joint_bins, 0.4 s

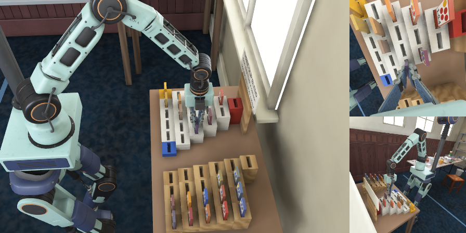R joints -26 40 -19 102 19 41 -94, 525 96 99, 1 0 -100, 100 0 1, 8. Torso joints 388. Base. Camera 383 -730 1153, 4 63 -78, 100 -7 0

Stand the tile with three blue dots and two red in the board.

129 130 129 128 128 126 128 0 128 128 128 128
